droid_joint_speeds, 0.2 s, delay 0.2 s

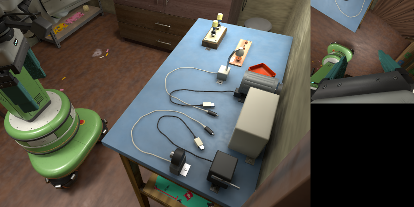R joints -18 109 69 109 -113 -102 45, 603 -241 311, 5 -1 -100, 60 -80 3, 94. Torso joints 365. Base. Camera 992 -416 621, -31 57 -76, 91 41 -6

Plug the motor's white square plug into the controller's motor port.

[-0.01, -0.01, -0.01, 0.01, 0.00, 0.00, 0.01, 0.00, 0.000, 0.003, 0.051, 0.00]
